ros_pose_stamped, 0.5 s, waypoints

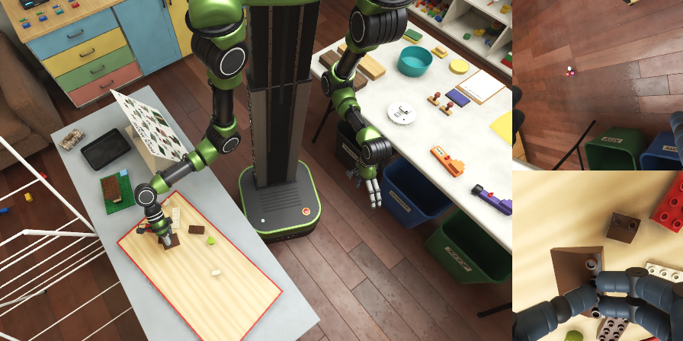R 350 -548 866, 10 1 -99, -97 -20 -10, 0, tips 0 -9 129, 12 7 130, -12 7 131. L 374 238 950, 54 3 -84, -84 -5 -54, 126, tips 0 75 145, 12 -74 147, -12 -73 147. Base. Camera 799 -243 2107, -47 7 -88, 20 98 -3
right_pose: {position: {x: 0.3504, y: -0.5479, z: 0.8659}, orientation: {x: -0.774, y: 0.632, z: -0.035, w: 0.036}}
right_gripper: {position: 0.0000}
right_thumb: {thumb_x: 0.0000, thumb_y: -0.0092, thumb_z: 0.1295}
right_index: {index_x: 0.0115, index_y: 0.0074, index_z: 0.1300}
right_middle: {middle_x: -0.0115, middle_y: 0.0071, middle_z: 0.1306}
left_pose: {position: {x: 0.3741, y: 0.2382, z: 0.9497}, orientation: {x: -0.696, y: 0.659, z: -0.196, w: 0.205}}
left_gripper: {position: 0.1261}
left_thumb: {thumb_x: 0.0000, thumb_y: 0.0752, thumb_z: 0.1454}
left_index: {index_x: 0.0115, index_y: -0.0741, index_z: 0.1465}
left_middle: {middle_x: -0.0115, middle_y: -0.0735, middle_z: 0.1465}
base: {forward: 0.0000, left: 0.0000, turn_left: 0.000}

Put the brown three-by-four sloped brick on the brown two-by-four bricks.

right_pose: {position: {x: 0.3430, y: -0.5521, z: 0.8665}, orientation: {x: -0.773, y: 0.632, z: -0.037, w: 0.042}}
right_thumb: {thumb_x: 0.0000, thumb_y: 0.0008, thumb_z: 0.1225}
right_index: {index_x: 0.0115, index_y: -0.0006, index_z: 0.1251}
right_middle: {middle_x: -0.0115, middle_y: 0.0020, middle_z: 0.1284}
left_pose: {position: {x: 0.3662, y: 0.2341, z: 0.9539}, orientation: {x: -0.695, y: 0.659, z: -0.198, w: 0.210}}
base: {forward: -0.0867, left: -0.0377, turn_left: -0.002}
